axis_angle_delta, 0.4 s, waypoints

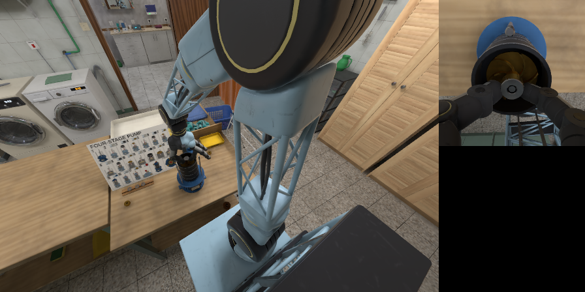R 482 71 1047, -1 0 -100, -16 -99 1, 18, tips 0 -22 175, 30 109 169, 0 19 177, -30 106 171. Base. Camera 7 163 1632, 58 -35 -73, -51 -86 0

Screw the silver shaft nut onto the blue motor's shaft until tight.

position: 0.5 0.0 0.1; rotation: -0.01 -0.01 -1.00 28.7; gripper: 0.2; thumb: 0.0 2.7 -1.3; index: 0.0 -0.1 0.1; middle: 0.0 -4.0 -2.2; ring: 0.0 -0.7 0.4
base: 0.0 0.0 0.0
